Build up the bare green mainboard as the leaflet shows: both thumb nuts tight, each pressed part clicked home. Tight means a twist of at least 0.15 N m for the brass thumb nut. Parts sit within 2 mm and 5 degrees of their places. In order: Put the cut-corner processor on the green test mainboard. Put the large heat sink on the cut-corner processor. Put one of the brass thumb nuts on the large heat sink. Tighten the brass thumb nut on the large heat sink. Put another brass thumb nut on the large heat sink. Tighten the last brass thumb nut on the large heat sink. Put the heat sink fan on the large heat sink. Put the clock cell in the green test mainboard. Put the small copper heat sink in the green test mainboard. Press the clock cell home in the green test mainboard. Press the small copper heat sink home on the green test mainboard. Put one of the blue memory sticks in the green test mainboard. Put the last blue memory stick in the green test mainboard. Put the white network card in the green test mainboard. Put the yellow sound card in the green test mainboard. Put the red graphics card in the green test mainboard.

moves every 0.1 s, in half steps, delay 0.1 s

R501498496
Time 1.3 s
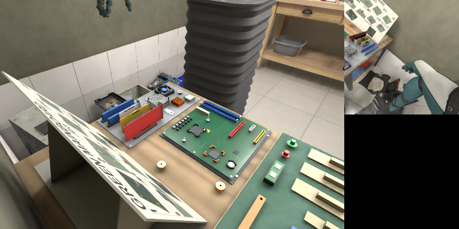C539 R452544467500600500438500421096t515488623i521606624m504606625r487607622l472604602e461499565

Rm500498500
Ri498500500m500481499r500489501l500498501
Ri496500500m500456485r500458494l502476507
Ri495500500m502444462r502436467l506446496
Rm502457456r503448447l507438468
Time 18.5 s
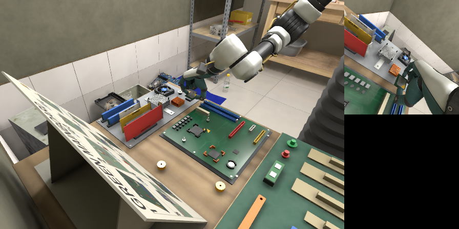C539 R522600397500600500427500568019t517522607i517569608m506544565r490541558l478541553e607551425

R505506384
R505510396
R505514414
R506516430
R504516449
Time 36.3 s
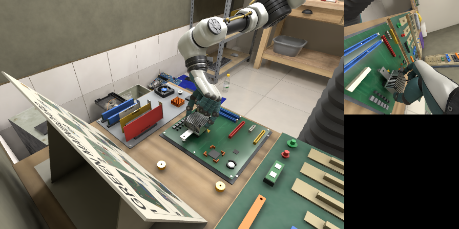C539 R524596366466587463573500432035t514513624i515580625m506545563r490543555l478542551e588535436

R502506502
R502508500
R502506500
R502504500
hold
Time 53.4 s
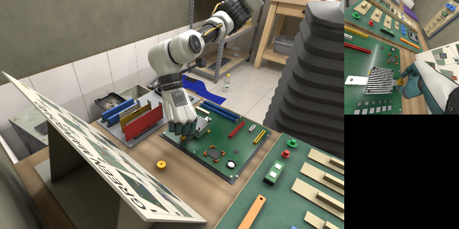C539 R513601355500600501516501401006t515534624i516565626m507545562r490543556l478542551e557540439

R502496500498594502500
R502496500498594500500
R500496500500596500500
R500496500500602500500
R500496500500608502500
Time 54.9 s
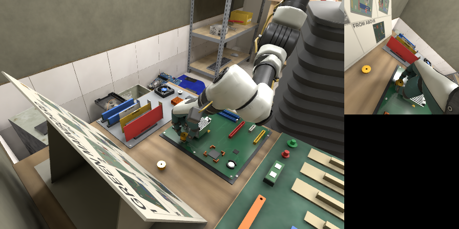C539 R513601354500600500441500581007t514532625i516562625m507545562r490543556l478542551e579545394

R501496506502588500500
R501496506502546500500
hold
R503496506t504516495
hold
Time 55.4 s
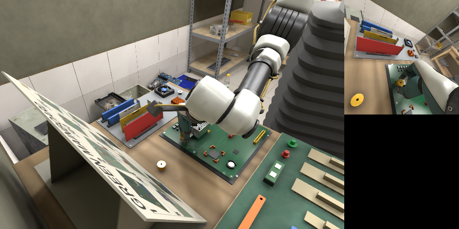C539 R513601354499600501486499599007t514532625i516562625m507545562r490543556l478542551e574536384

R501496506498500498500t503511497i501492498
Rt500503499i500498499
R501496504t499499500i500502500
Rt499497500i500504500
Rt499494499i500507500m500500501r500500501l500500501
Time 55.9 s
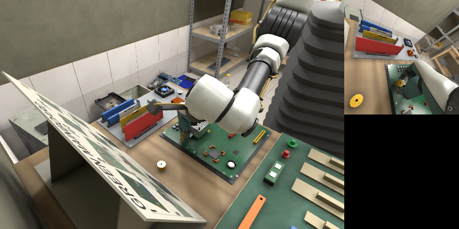C539 R513601355500600500486500599011t514528625i516564625m507545562r490543556l478542551e573536384

Rt500495499i499505500m500499506r500499502l501498503
Rm500500507r500498506l500499503
Rt501499500m500500507r500499504l501498505
R502492500500496500500t501501500m500500506l500499503
R502476500500482500500m500500502r500498503
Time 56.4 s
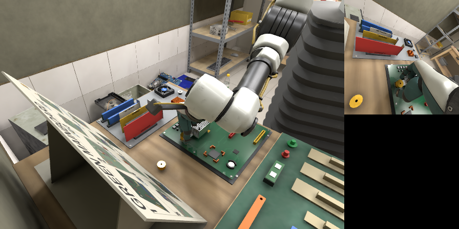C539 R513601355500600500485500599018t514524624i515569625m507544571r490541561l479540556e573536385

R504466499500458500500m499500502r500498504l500500502
R504472499498422500500m499500502
R504488501500394500500
R504496501500378500500r500501501l500500502
R504498501500374502500m500500501
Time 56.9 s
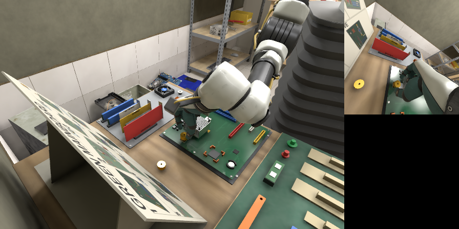C539 R513596355501600500437501577017t515525624i516569625m506544574r490539565l478540558e581549400

R502496502500374500500
R502498502500372500500
R500496500498372500500l501499500
R502498500498374500500
R502496500498376500500
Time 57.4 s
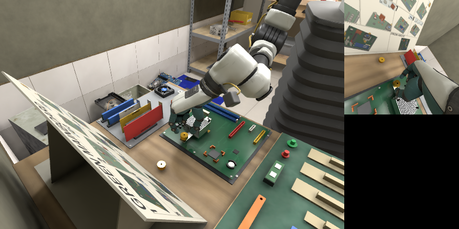C539 R513596355500600501403501476017t515525624i516569625m506544574r490540566l479539559e581555428

R502496500498376500500
R502496500498382498500
R502496500498390498500
R500498498500398498500
R500498498500404498500
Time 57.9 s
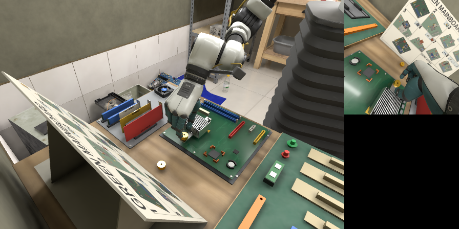C539 R513596355499600501463501407017t515525624i516569625m506544574r490540566l479539559e564545445

R500496498500406498500
R500496500500406498500
R500496500500404498500
R500496500500400498500
R500496498500396498500
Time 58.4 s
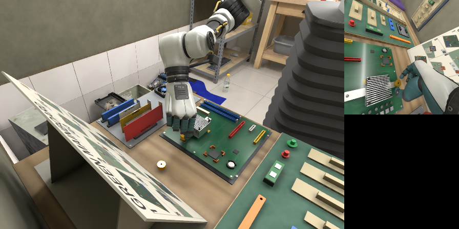C539 R513597355499600501539502408017t515525624i516569625m506544574r490540566l479539559e554538435

R502500498500400498500
R502512498500418498500
R504522499500446498500
R506518501500472500500
hold
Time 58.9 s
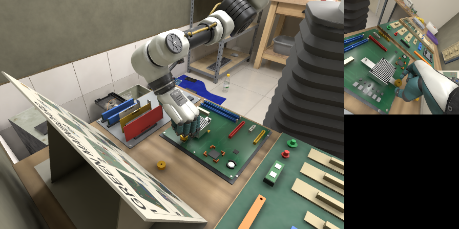C539 R513600354500600500582500443017t515525624i516569625m506544574r490540566l479539559e552534412

hold
hold
Rt500501500i499499500
R502496500502502500500t500504500i499496500
hold
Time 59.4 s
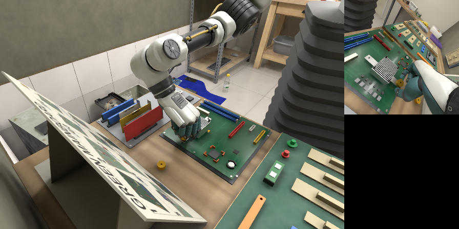C539 R513601355500600500583500444015t515526624i515568625m506544574r490540566l479539559e553534411

R502496502500504500500t500504500i500496500
R502496502500506500500t500503500i500495500
R502496502500512500500t500503500
R502496502500530500500t500503500i501495500
R503496504500552502500t500499500i500498500
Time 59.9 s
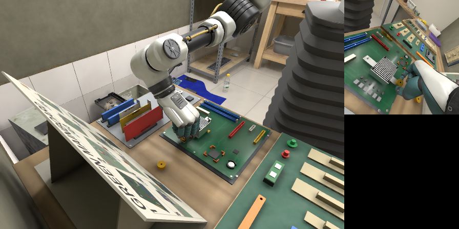C539 R513601354500600501578500437009t515530624i515564626m506544574r490540566l479539559e553535414

R503496504500578502500t501505499i501493498m500500499r500500499
R503496504500594500500t502510497i502488496m500500497r500500497l500500498
R502496502498600500500t502514496i502485495l501500497
R502496502498598500500m500500497r500500497
R502496502498596500500i502485495m500500497r500500497l501501497
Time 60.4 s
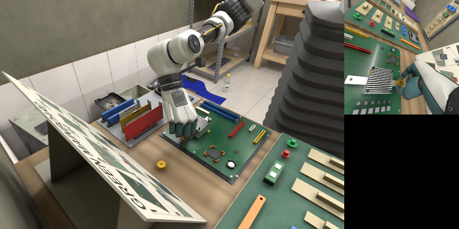C539 R513601355500600501526501403007t515532624i515563625m506544572r490540563l479539557e557540438

R502496500498596500500m500500497
R502496500500594502500m500500497r500500497l500500498
R502496500500596502500m500500497r500500497l500500498
R502496500500600502500
R502496502500606502500m500500497r499501498l500501498
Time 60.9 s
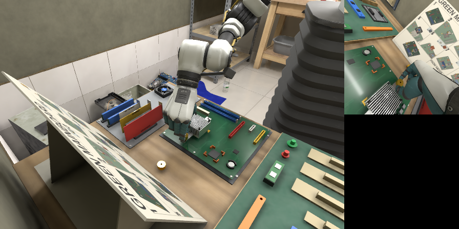C539 R513601355501600500451501413007t515532624i515563625m506544567r491540559l479539554e570549442

R502496502502612502500
R502496500502616502500m500500497r499501498
R502496500502618502500m500501498r500501499l500501499
R502496500502618502500
R502496500502620502500
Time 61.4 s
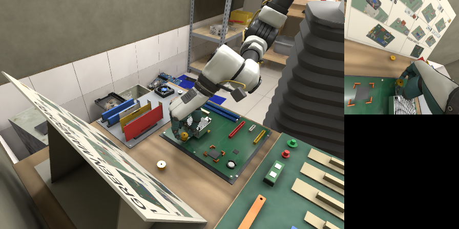C539 R513601355501600499401501485007t515531624i516563625m506545563r490541557l478541552e584556423

R502494500502618502500m500500499r500501499l500501499
R502494500502618500500
R502494500502618500500
R500494502502618500500
R502494502502614502500
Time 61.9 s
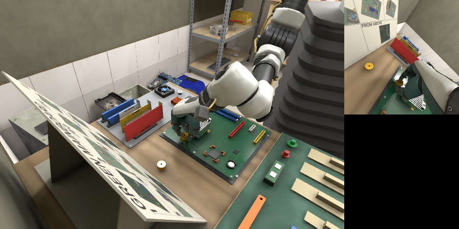C539 R513601355501600499439501579008t515531624i516562625m506545562r490542556l478542551e580547397

R502494502500610502500
R502494502500594500500
R502494502500558500500
R502494502500524500500
hold
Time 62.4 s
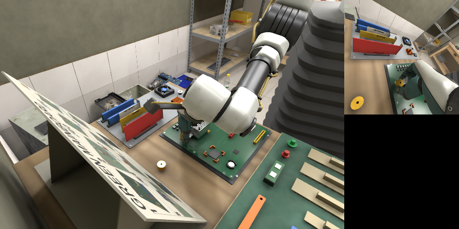C539 R513601354500600500495500600008t515531624i516562625m506545562r490542556l478542551e572533382

Rt503514496r499501500
hold
R502494502
Rt502509498i501491498
Rt500502500i500498500
Rt500498500i500501500
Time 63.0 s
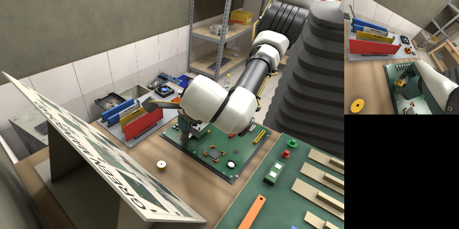C539 R513600355500600500496500600010t515530624i515564626m506545562r489543556l478542551e572533382

Rt500496500i500503500
Rt500496499i500504499
Rt500497500
Ri500503500m500499504r501498503l500499503
Rm500499506r500499503
R502492502500496500500t500499500r500498507l501498506
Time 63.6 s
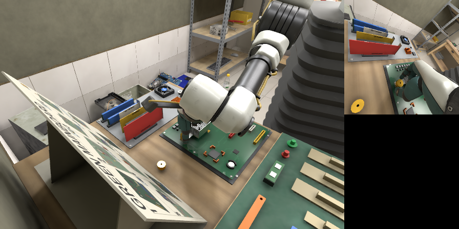C539 R513600355500600500496500600016t515525624i515568625m506544566r490541558l478541553e572533382

R502478502500482500500m500501505r500500504l501499503
R502470502500460500500m500501504
R504476501500426500500m500501504r500500502l500500502
R504488501500400500500m500500502
R505496503500388500500m500500502r500500502
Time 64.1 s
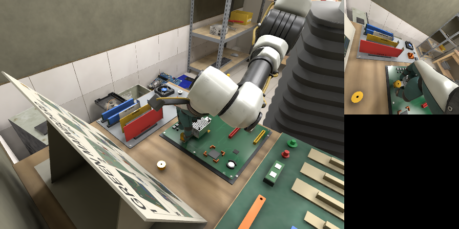C539 R513597354501600499456501590017t514525624i515569625m506544572r490541563l478540557e578544392

R502496502500384500500r500500502l500500501
R502498502500384500500m500500502
R502496500500382502500l501500501
R502496502498384502500m500499501r500499501
R502496502498384500500l501499501
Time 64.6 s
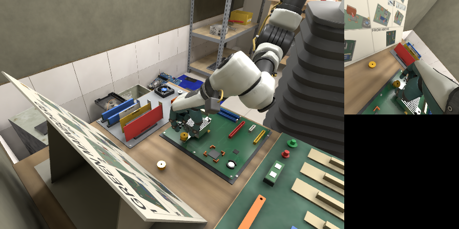C539 R513596355501600500403501525017t514525624i515569625m506544574r490541565l478540559e584555417

R502498502500384500500
R502498500500382500500
R502498498498384500500
R502496500498386498500
R502496500500390498500
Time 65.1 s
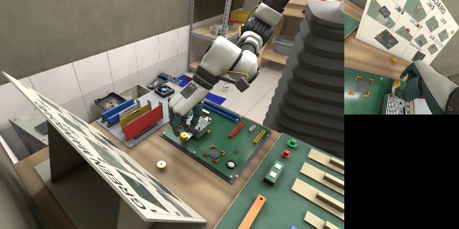C539 R513597355500600501430500429016t514525624i515569625m506543574r490540566l479539560e573551440

R500496500500396498500
R500498498500402498500
R500498498500406498500
R500496498500406498500
R500496500500404498500
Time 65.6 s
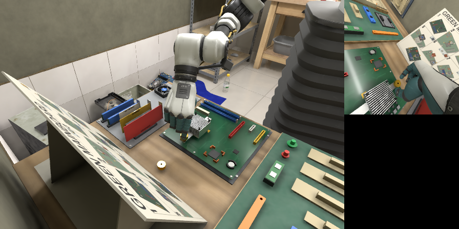C539 R513597355499600501503501400016t514525624i515569625m506543574r490540566l479539560e557540443

R500494500500402498500
R500496500500398498500
R500498498500396498500
R502508498500412498500
R506520497500436498500
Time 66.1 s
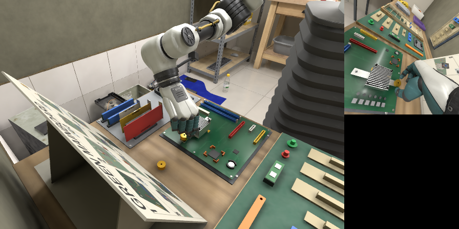C539 R512597355499600500569501428016t514525624i515569625m506543574r490540566l479539560e552536419

R506520501502464500500
hold
R503498504
hold
hold
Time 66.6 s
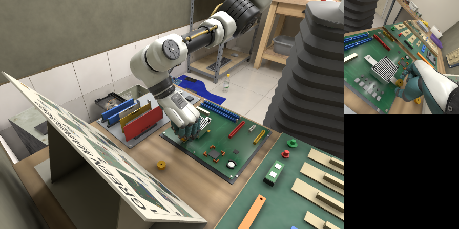C539 R513601355500600500583501445016t514525624i515569625m506543574r490540566l479539560e553534411

R504496499500502500500t501504500i500495500
hold
R502496502500502500500i500495500
R502496502498504500500t500503500i500495500
R502496502500506500500t500503500i500494500
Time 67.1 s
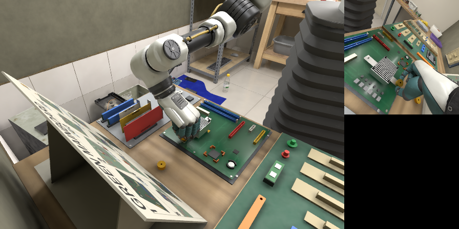C539 R513601354500600501583501444010t515529624i515564626m506543574r490540566l479539560e553534411

R502496502500512500500t500503500i500499499
R503498504500530500500t500502500i501495499
R501498504500552500500t500507498i501490497m500500498r500501498l500500498
R501496504500576500500t501512496i502485495m500500497r500500497
R502496502500594500500t502513496i502484495m500500497l501500497
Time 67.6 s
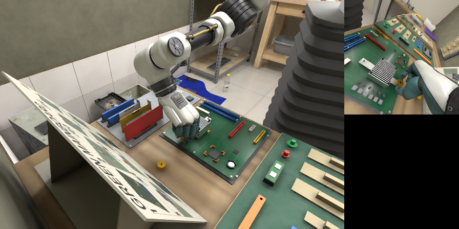C539 R513601354500600501561501421007t515531624i515563626m507543572r490540565l479539558e553537424

R502496502498600502500m500500497r500500497
R502496502498598502500m500500497r500500497l501501497
R502496502498596500500m500500497r500500497
R502496502500594500500t502511497m500500497r500500497l500500498
R502496502500594500500m500500497r500500497l500500498
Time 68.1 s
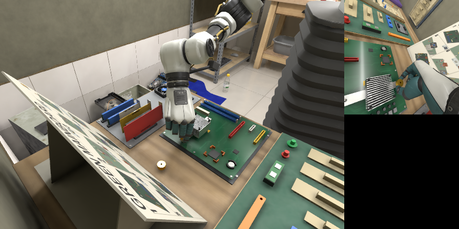C539 R513601355501600500488500401007t515531624i515562626m507544568r490540560l479540554e561543443

R502496502500598502500
R502496502500602502500m500500497r500501498l500501498
R502496502500606502500
R502496502502612502500
R502496502502616502500m500501498r499501499l500501499
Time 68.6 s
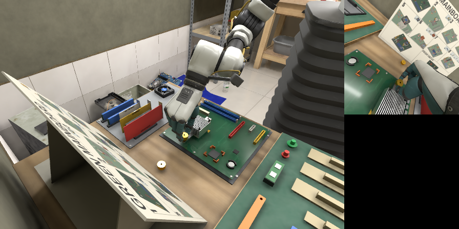C539 R513601355501600499419501442007t516531624i515562626m507544564r490541558l479540552e577553437

R502496502502618502500
R502496502502618502500
R504496499502618502500r500501499l500501499
R504496499502618500500
R504496499502618500500
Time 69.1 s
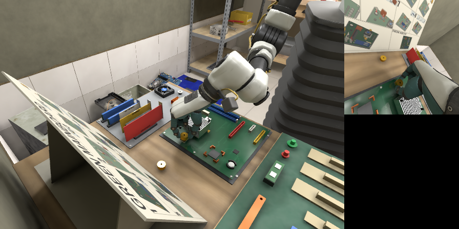C539 R513601355500600499406501533008t516530624i515562626m507545563r490542556l478542551e585555412

R502496500502618500500
R502496500502616500500
R502494500500614500500
R502494500500606500500
R502494500500594500500
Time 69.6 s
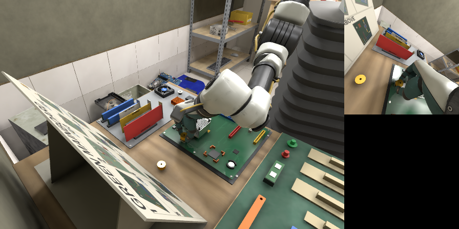C539 R513601355500600500462500593008t515530624i515561626m507545563r490542556l478542551e576540388

R504494501500560500500
hold
hold
hold
Rt501509498i502490497r500501500
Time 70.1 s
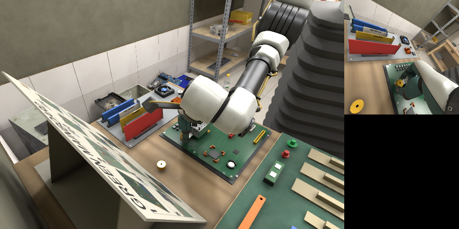C539 R513601355500600500496500600008t515530624i515561626m507545563r490542556l478542551e572533382

R502494500t500503499i500497499r500501500
Rt500499500i500501500r500499500
Rt500497500i499503500r500499500
Rt500495500i500506500m500500501
Rt500494500i500507499m500500502r500499502l500499501
R502496502t500497500i500505499m500499507r500499506l501498505
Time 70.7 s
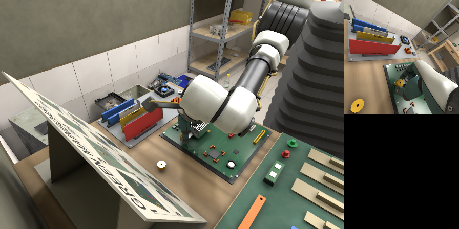C539 R513600354500600500496500600016t515525624i515568626m507545564r490541557l478542551e572533382

Ri500501500l501497505
R502494502500496500500t500501500m499500506l501498506
R502480502500484500500m499500505r500500502
R502470502500464500500m500499504r500500502l500500504
R502474502500430500500m500500502r500500502l500500502
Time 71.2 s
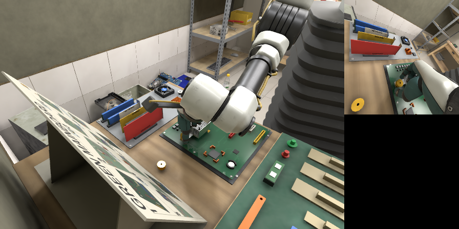C539 R513598354500600500486500599017t515525624i515569626m506543573r490541563l479539558e573536385

R504488501500402500500m500500502r500500502
R505496503500386500500r500500502
R504496501500384500500
R502496502500384502500
R502498502500384502500
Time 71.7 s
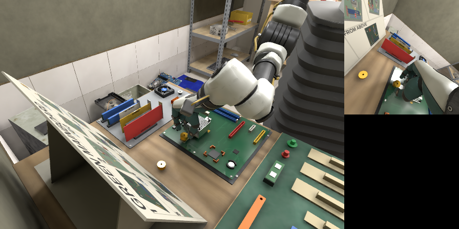C539 R513597355501600500415501553016t515525624i515569626m506543574r490540566l479539559e583552406

R502498502500384500500
R502496502500382500500
R502496500498382500500
R502498500498384500500
R502498500498384498500
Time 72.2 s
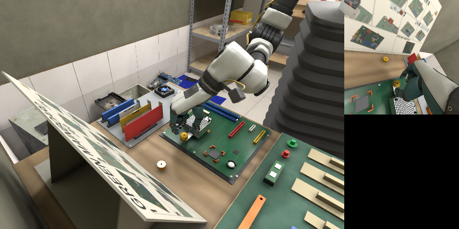C539 R513597355500600501407500462016t515525624i515569626m506543574r490540566l479539559e580555432

R502498500500384498500
R502496500500388498500
R500496498498394498500
R500496500498402498500
R500496500500406498500
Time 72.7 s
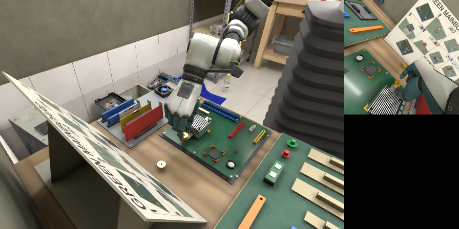C539 R513597355500600501464501407016t515525624i515569626m506543574r490540566l479539559e563544445

R500496500500406498500
R500496498500404498500
R500496498500404498500
R500496498500398498500
R500498500500394498500
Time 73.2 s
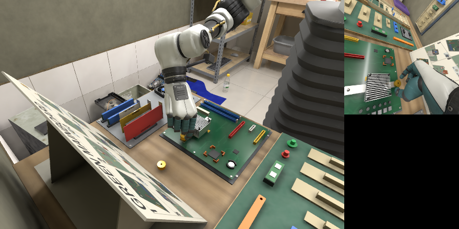C539 R513597355499600501539501408016t515525624i515569626m506543574r490540566l479539559e553538432

R502506498500410498500
R506520499500434498500
R506522501502462500500
hold
hold
